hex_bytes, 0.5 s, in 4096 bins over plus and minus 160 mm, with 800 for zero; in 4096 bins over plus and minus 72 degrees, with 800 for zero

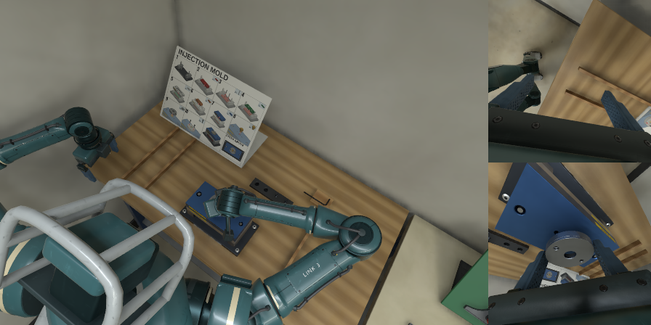R -9 901 396, -14 92 37, -94 0 -34, 74. L -383 879 520, 0 100 1, 37 0 93, 110. Base. Camera 1042, 6 85 52, 100 -7 0

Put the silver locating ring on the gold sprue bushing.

8588068D18008008006BD800800800800800800001800800800
